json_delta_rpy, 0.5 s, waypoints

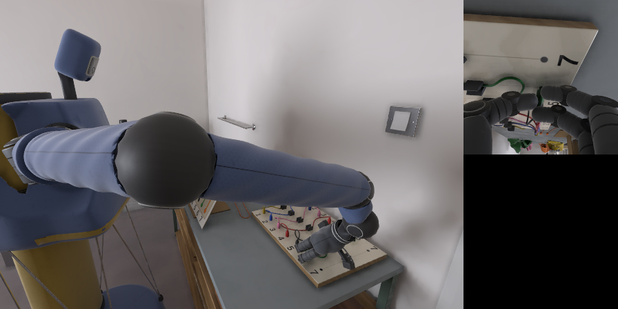R 848 -329 39, -14 57 -81, -97 -25 -1, 0, tips 0 -16 159, 15 9 159, -15 -1 153. Base. Camera 519 -889 566, 13 95 -29, 99 -14 -1

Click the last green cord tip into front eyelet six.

{"arm": {"position": {"x": -2.3, "y": -1.7, "z": -8.0}, "rotation": {"roll": 0.1, "pitch": 0.6, "yaw": -0.1}, "thumb": {"thumb_x": 0.0, "thumb_y": 3.6, "thumb_z": -1.3}, "index": {"index_x": 0.0, "index_y": 0.3, "index_z": 0.7}, "middle": {"middle_x": 0.0, "middle_y": 5.0, "middle_z": 6.6}}}
